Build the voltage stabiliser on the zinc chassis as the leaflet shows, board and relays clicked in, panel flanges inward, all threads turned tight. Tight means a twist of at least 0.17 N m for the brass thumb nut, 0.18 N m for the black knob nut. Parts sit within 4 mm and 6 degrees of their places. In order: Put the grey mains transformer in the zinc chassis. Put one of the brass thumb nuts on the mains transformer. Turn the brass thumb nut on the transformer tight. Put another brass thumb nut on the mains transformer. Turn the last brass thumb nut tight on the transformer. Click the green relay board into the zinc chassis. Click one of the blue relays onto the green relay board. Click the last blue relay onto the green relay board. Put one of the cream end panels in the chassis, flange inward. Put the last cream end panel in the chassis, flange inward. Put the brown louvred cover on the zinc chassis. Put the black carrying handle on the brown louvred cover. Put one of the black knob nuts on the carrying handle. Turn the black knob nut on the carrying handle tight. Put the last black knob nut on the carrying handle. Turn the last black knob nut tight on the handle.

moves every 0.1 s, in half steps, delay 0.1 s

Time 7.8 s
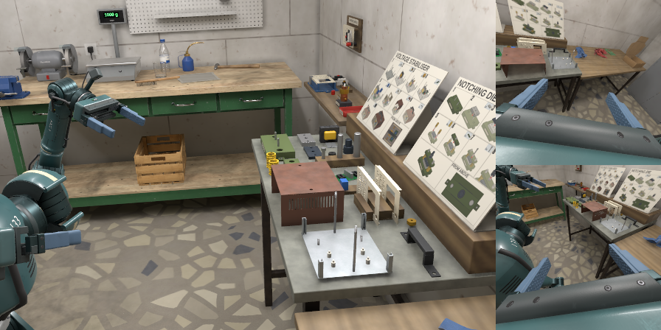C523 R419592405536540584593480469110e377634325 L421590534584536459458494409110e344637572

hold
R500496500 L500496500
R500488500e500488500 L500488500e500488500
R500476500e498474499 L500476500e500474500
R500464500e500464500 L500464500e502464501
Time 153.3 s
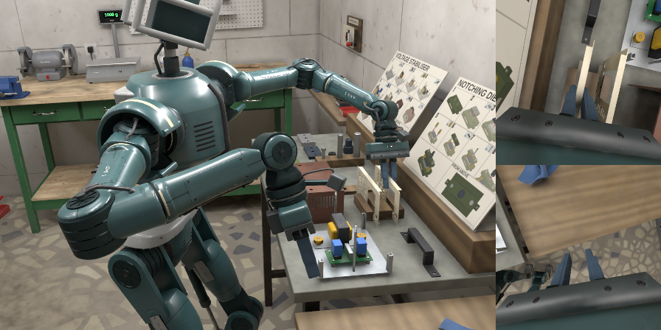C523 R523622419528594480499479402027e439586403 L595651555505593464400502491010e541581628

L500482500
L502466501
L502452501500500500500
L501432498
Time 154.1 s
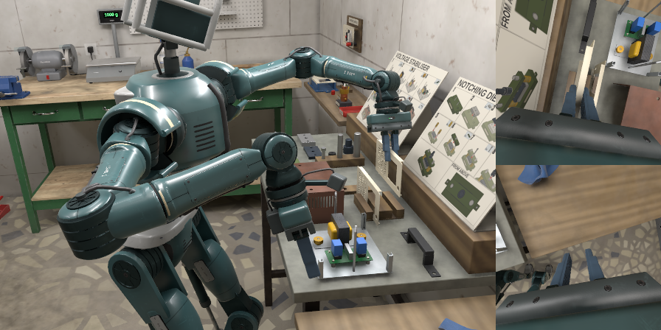C523 R523622419528594480499479402027e439587403 L594627555505593464400502491010e540573629

L448432451
L433458434502500501500
L424480425502500501500
L417494420502500501500e510472467
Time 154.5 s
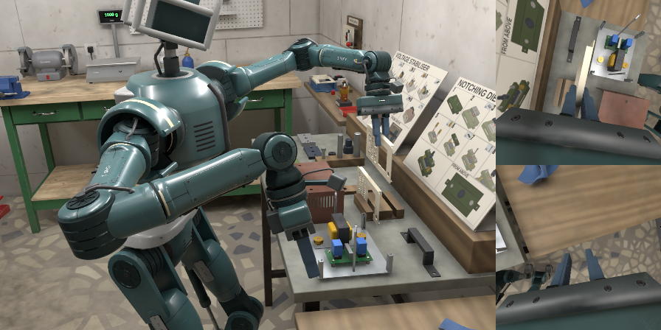C523 R523622420528594480499479402027e439587403 L582614543504594465400501491010e540566627

L416498419502500501500
L415498421
L415498421502500501500
L416498419
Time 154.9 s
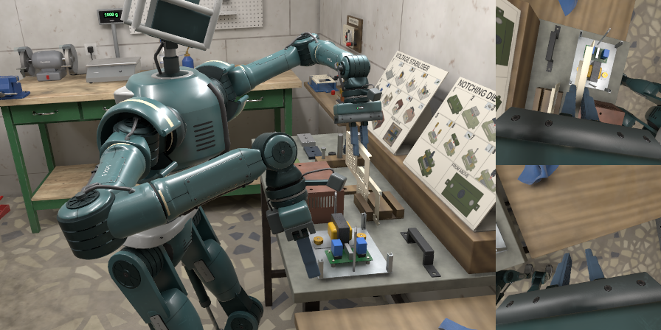C523 R523622420528594480499479402027e439586403 L564613525504594467400501491010e542561618

L416498419501500503500e509468429
L417500420501500503500
L420506423502500501500
L429522432502500501500
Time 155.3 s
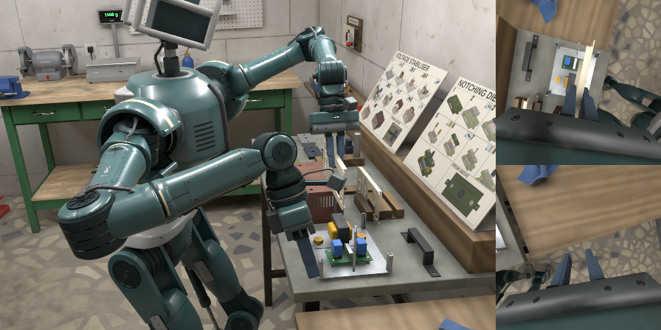C523 R523622419528594480499479402027e439587403 L546613507503595468400500491010e545555603

L442542446
L464562466
L481574484
L494564495
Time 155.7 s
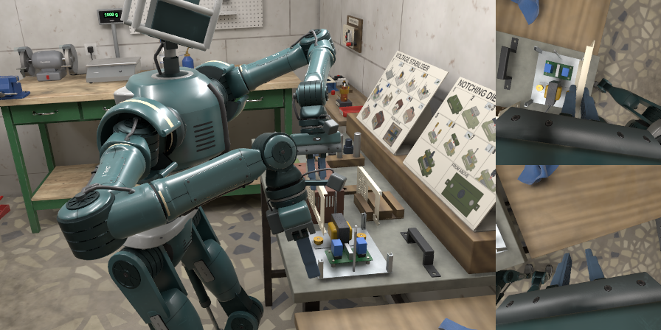C523 R523622419528594480499479402027e439587403 L535624497503595469400500491010e546555588

L498546499e503512486
L500528500e501504494
L500514500
L502506501
